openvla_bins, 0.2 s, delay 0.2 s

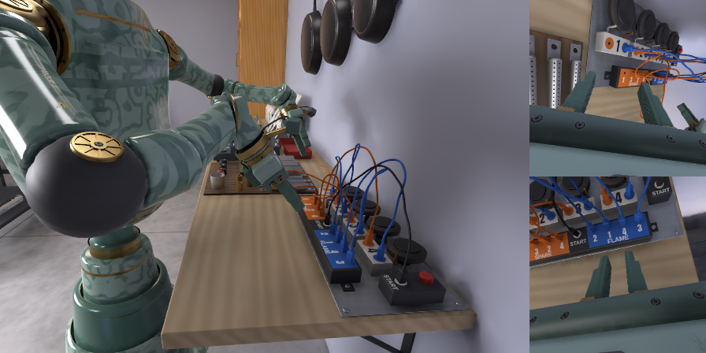R 62 49 582, 59 73 34, 10 35 -93, 21. L 133 -93 962, 32 89 -32, 4 -34 -94, 60. Base. Camera 1214, 3 -94 -34

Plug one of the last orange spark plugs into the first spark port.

117 124 120 128 128 128 47 121 119 141 124 118 131 139 128 128 128
